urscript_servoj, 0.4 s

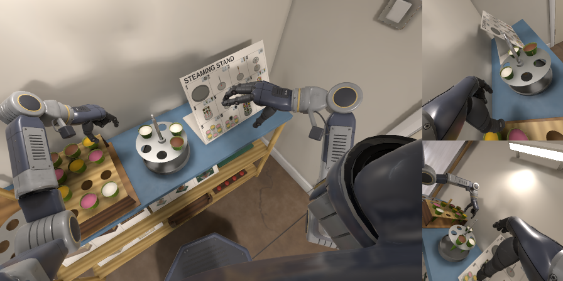R joints 84 23 -48 112 89 -91 -52, 410 -230 313, 35 45 -82, 50 65 57, 96, tips 15 -12 123, 21 106 124, 4 106 125, -13 107 122, -28 104 102. L joints 19 43 -17 68 43 -88 -54, 589 183 184, 0 0 -100, -55 83 0, 45, tips 15 -6 124, 15 -88 126, 6 -43 74, -10 -40 66, -21 -39 59. Torso joints 647. Base. Camera 99 -24 735, 51 -19 -84, -34 -94 0
servoj([1.4608, 0.4013, -0.8445, 1.9605, 1.5569, -1.5804, -0.9073]) # right
rq_move(0) # right
set_thumb([0.015, -0.012, 0.123]) # right
set_index([0.021, 0.106, 0.124]) # right
set_middle([0.004, 0.106, 0.125]) # right
set_ring([-0.013, 0.107, 0.122]) # right
set_little([-0.028, 0.104, 0.102]) # right
servoj([0.3292, 0.7536, -0.2911, 1.1794, 0.7514, -1.5375, -0.9493]) # left
rq_move(136) # left
set_thumb([0.015, -0.006, 0.124]) # left
set_index([0.015, -0.088, 0.126]) # left
set_middle([0.006, -0.043, 0.074]) # left
set_ring([-0.010, -0.040, 0.066]) # left
set_little([-0.021, -0.039, 0.059]) # left
set_torso([0.647])
set_base([0.000, 0.000, 0.0000])

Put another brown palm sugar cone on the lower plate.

servoj([0.4477, 0.7335, -0.2255, 1.1796, 0.6587, -1.4756, -0.8513]) # left
rq_move(137) # left
set_index([0.015, -0.088, 0.125]) # left
set_middle([0.006, -0.043, 0.073]) # left
set_ring([-0.010, -0.040, 0.065]) # left
set_base([0.000, 0.000, 0.0001])
